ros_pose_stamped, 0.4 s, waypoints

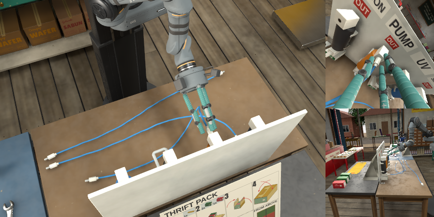R 680 -33 290, 89 -16 -43, 42 -7 90, 36. Base. Camera 987 -415 1201, -42 28 -86, 53 85 1
pose: {position: {x: 0.6800, y: -0.0327, z: 0.2904}, orientation: {x: 0.646, y: 0.544, z: 0.343, w: 0.412}}
gripper: {position: 0.0359}
base: {forward: 0.0000, left: 0.0000, turn_left: 0.000}

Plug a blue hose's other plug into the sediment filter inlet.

pose: {position: {x: 0.6451, y: -0.0287, z: 0.3151}, orientation: {x: 0.656, y: 0.528, z: 0.337, w: 0.421}}
gripper: {position: 0.0499}
base: {forward: 0.0001, left: 0.0000, turn_left: 0.000}
